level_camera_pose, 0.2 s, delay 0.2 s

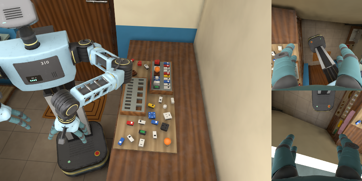R -506 705 411, 0 100 0, 95 0 30, 112, tips 19 -66 131, 19 66 131, -19 66 131, -19 -66 131. L -269 719 385, -21 98 2, -98 -21 2, 112, tips 19 66 131, 19 -66 131, -19 -66 131, -19 66 131. Base. Camera 1132, 0 76 65, 100 0 0
R374676353500600500595500530112t500500500i500500500m500500500r500500500 L433680346479598502402479502112t500500500i500500500m500500500r500500500 B500500500

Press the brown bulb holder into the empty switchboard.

L418681347443582498419443512112
